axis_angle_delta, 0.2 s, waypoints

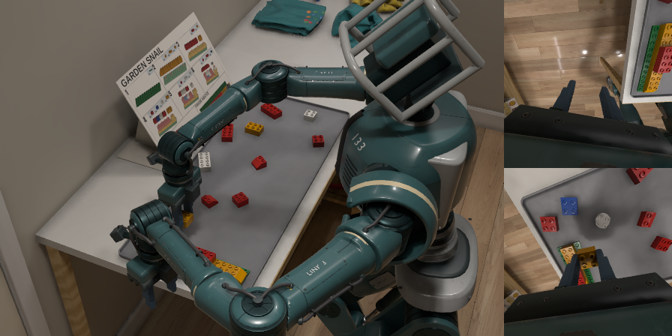R 507 53 95, -1 -1 -100, -25 -97 1, 30. L 461 317 141, 0 1 -100, -45 -89 -1, 46. Base. Camera 73 1073 1188, 19 -73 -65, -97 -25 -1

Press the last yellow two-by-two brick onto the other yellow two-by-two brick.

right position: 0.0 4.3 -1.3; rotation: 0.25 -0.28 0.93 0.8; gripper: 1.9
left position: 0.0 -0.1 0.0; rotation: -0.11 0.03 0.99 0.5
base: 0.0 0.0 0.0
